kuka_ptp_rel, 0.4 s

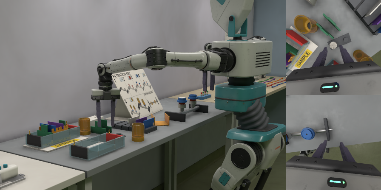R joints 117 66 -116 110 -81 85 -129, 420 -339 928, 0 0 -100, -18 -98 0, 56. L joints 101 69 -115 74 98 -78 -31, 472 527 851, 0 0 -100, -56 -83 0, 53. Torso joints 329. Base. Camera -840 1863 1281, 62 -77 -15, -78 -63 0

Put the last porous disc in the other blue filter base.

L: PTP_REL {A1 -0.76, A2 -0.13, A3 -0.01, A4 -0.27, A5 0.05, A6 0.73, A7 -0.14}
